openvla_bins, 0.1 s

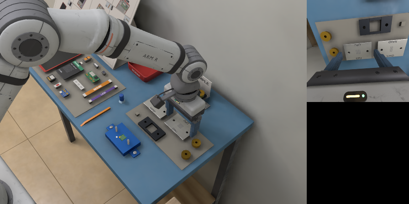R 79 56 946, 0 65 76, -64 -59 50, 88. Camera 792, 0 -65 -76

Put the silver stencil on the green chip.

127 129 130 128 128 128 203
